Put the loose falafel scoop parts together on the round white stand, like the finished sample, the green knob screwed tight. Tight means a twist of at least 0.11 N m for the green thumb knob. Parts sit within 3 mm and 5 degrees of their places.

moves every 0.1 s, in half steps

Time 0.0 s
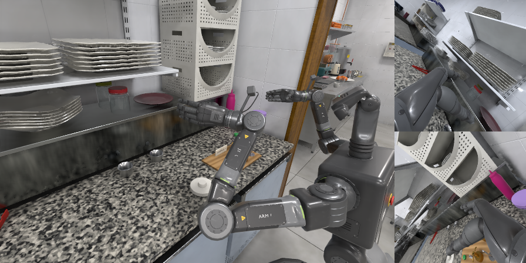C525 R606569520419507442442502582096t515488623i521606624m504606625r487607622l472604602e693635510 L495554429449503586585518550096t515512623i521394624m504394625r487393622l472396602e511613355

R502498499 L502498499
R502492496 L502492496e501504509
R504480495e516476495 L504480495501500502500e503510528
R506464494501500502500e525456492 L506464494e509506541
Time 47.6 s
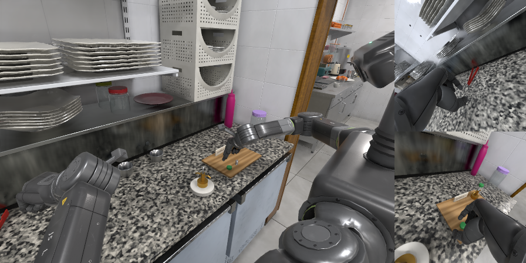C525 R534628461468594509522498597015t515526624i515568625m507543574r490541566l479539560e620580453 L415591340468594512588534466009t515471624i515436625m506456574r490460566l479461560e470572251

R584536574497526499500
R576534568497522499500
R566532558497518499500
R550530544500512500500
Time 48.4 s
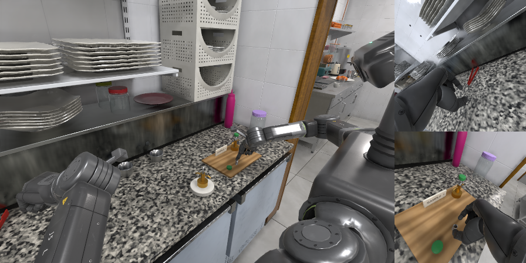C525 R554640479470595513540500592015t515526624i515568625m507543574r490541566l479539560e637582451 L415591340468594512588534466009t515471624i515436625m506456574r490460566l479461560e470572251

hold
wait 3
R497498499
hold
hold
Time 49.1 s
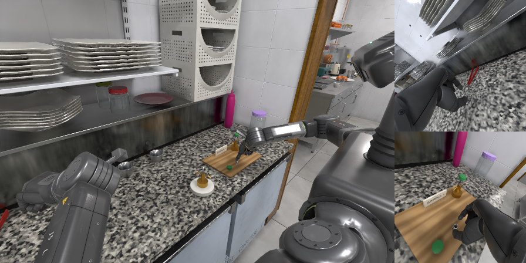C525 R554640479470595513539500592015t515526624i515568625m507543574r490541566l479539560e636582451 L415591340468594512588534466009t515471624i515436625m506456574r490460566l479461560e470572251

hold
R501514502500502500500
R501530502
R501536502500502500500
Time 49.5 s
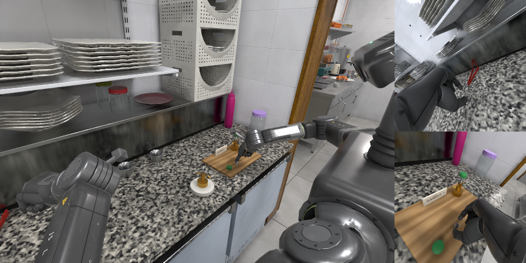C525 R554644479470595513540500591015t515526624i515568625m507543574r490541566l479539560e635583451 L415591340468594512588534466009t515471624i515436625m506456574r490460566l479461560e470572251

R502530499
R502518499
hold
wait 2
Rt500505500i500497500
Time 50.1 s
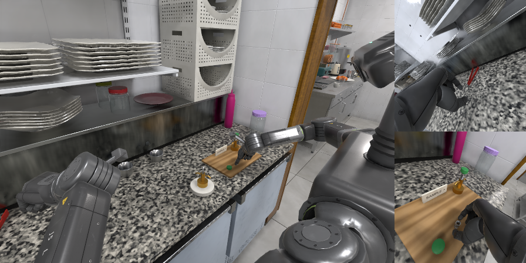C525 R554647479470595513541500591015t515526624i515568625m507543574r490541566l479539560e635585450 L415591340468594512588534466009t515471624i515436625m506456574r490460566l479461560e470572251

hold
Rt500505500i500496500
Rt500504500i500496500
Rt500504500i500496500
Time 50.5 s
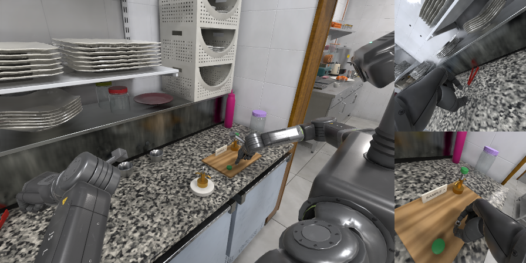C525 R554647479470595513541500591007t516532624i516564625m507543574r490541566l479539560e635585450 L415591340468594512588534466009t515471624i515436625m506456574r490460566l479461560e470572251

Rt499504500i500496500
Rt499504500i500496500
Rt499500500i500498500
Rt501504499i501497499r500500499
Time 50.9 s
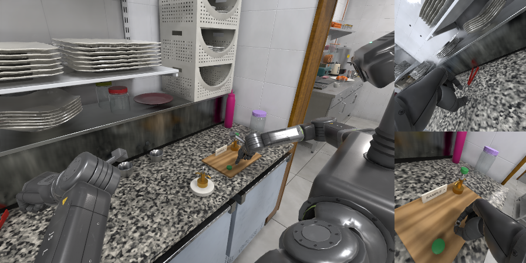C525 R554647479470595513541500591003t515534625i515561626m507543574r490541566l479539560e635585450 L415591340468594512588534466009t515471624i515436625m506456574r490460566l479461560e470572251

Rt501506498i501495498m500500497r500500497l500500498
R500492500t501507498i501494498
R500480500m500500497r500500497l501500497
R495466496500498500500m500500497r500500497
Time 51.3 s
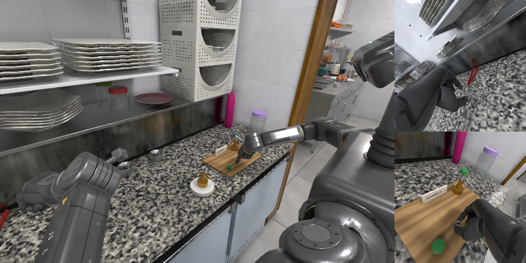C525 R554646479470595513541500591002t515535624i516561625m507544571r490540563l479539557e635584451 L415591340468594512588534466009t515471624i515436625m506456574r490460566l479461560e470572251

R485456485500494500500m500500497l501500498
R468452469500488500500m500500497r500501497l500501498
R450452452500484500500
R437454440500480500500
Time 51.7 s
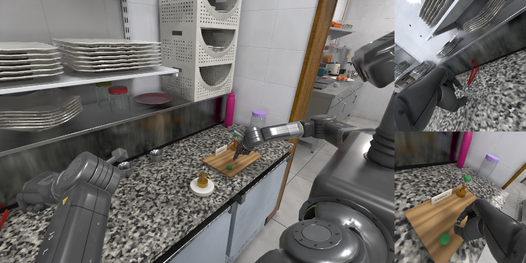C525 R548637474469595511534500594002t515535624i516561625m507544568r490541560l479540555e632582451 L415591340468594512588534466009t515471624i515436625m506456574r490460566l479461560e470572251

R429454433500476500500
R425456431500474500500
R425458431500474500500
R424458429498474501500
